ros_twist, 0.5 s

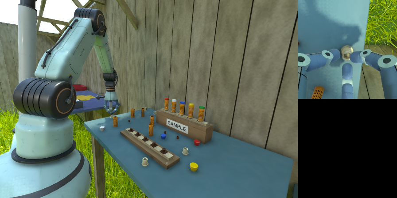R 336 328 40, 0 0 -100, 49 87 -1, 17, tips 0 -22 144, 12 7 142, -12 7 142. Base. Camera -57 -517 346, 64 74 -22, 76 -65 2

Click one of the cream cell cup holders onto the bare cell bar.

twist: {linear: {x: 0.002, y: -0.004, z: -0.022}, angular: {x: 0.00, y: 0.00, z: 0.00}}
gripper: {position: 0.032}
thumb: {thumb_x: 0.000, thumb_y: -0.020, thumb_z: 0.010}
index: {index_x: 0.032, index_y: 0.018, index_z: 0.016}
middle: {middle_x: -0.032, middle_y: 0.018, middle_z: 0.016}
cmd_vel: {linear: {x: 0.000, y: 0.000}, angular: {z: 0.000}}
